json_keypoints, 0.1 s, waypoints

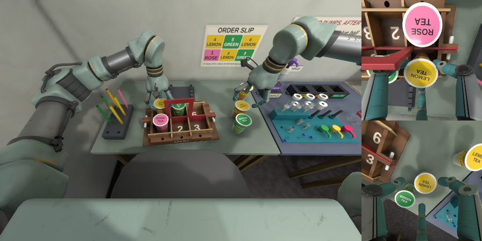R 486 -284 145, 10 8 -99, 13 -99 -7, 77, tips 0 -47 146, 40 23 146, -40 23 146. L 487 92 100, -14 -1 -99, -58 81 7, 53, tips 0 33 146, 31 -18 146, -30 -17 146. Base. Head 0 54. Camera 99 -2 513, 58 0 -81, 0 -100 0
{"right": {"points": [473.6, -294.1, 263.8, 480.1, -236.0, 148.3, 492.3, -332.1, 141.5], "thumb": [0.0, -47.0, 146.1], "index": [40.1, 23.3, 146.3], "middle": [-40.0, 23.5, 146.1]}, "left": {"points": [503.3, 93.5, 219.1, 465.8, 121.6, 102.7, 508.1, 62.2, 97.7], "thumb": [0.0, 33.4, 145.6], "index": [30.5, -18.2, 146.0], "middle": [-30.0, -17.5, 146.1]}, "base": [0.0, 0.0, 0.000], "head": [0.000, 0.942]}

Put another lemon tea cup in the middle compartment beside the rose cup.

{"right": {"points": [478.7, -305.9, 237.8, 487.0, -247.5, 122.4, 497.3, -344.4, 115.4], "thumb": [0.0, -47.3, 146.2], "index": [40.3, 23.5, 146.4], "middle": [-39.6, 23.1, 146.2]}, "left": {"points": [504.0, 94.5, 220.0, 469.8, 116.8, 103.3, 504.1, 68.5, 99.1], "thumb": [0.0, 23.3, 142.9], "index": [15.2, -9.4, 141.1], "middle": [-15.1, -9.1, 141.8]}, "base": [-0.1, 0.1, 0.000], "head": [-0.003, 0.941]}
